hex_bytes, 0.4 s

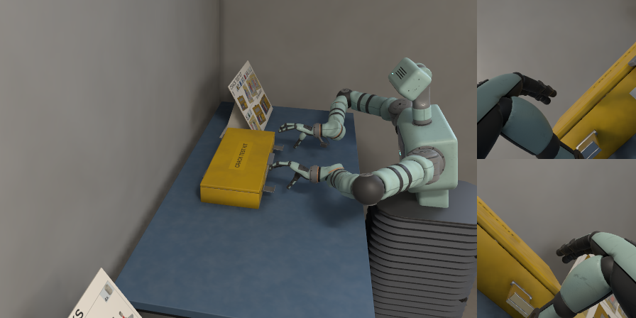R 231 854 1710, -69 71 14, -69 -71 14, 81, tips 13 -11 103, 18 89 104, 4 89 105. L 172 852 1387, -71 68 18, 65 74 -18, 81, tips 13 11 103, 18 -89 104, 3 -89 105. Base. Camera 946, 1 49 87, 100 -2 0

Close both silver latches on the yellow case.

7FD8148FD6E28157F70008008008008008008008008008007B38069048A67F07E9000800800800800800800800800800800800800
